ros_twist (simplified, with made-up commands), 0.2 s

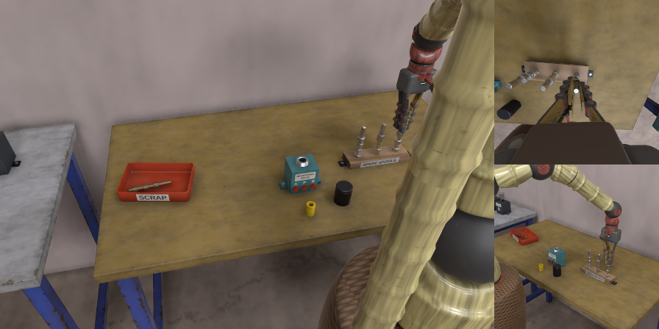R 570 -333 948, -1 0 -100, 1 -100 0, 9. Camera -191 394 1610, 72 -22 -65, -30 -95 -2

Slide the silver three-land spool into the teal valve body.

twist: {linear: {x: 0.001, y: 0.000, z: 0.047}, angular: {x: 0.01, y: 0.01, z: 0.00}}
gripper: {position: 0.000}
